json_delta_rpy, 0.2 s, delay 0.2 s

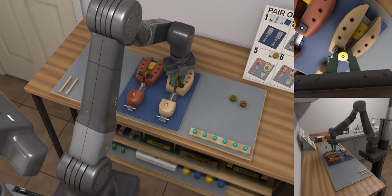R 534 -163 79, 0 0 -100, 57 -82 0, 24. Base. Camera -282 -285 993, 60 18 -78, 28 -96 0

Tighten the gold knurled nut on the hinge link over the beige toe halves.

{"arm": {"rotation": {"roll": 0.0, "pitch": 0.0, "yaw": -23.7}, "grip": 0.00}}
